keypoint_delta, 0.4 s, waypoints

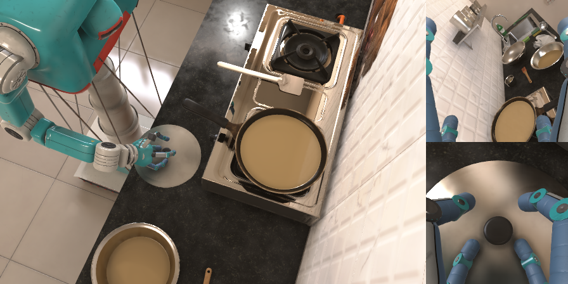R -133 1175 483, 69 63 36, -8 56 -83, 56, tips 0 -35 124, 34 0 123, 0 34 123, -35 0 123. L 54 637 781, -29 7 -95, -96 -5 29, 126, tips 0 73 123, 73 0 123, 0 -73 123, -73 0 123. Camera 1220, 2 92 40, 100 -2 0

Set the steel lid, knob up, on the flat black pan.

R499506499502502490505489511t500507500i495500500m500495500r505500500 L500500500
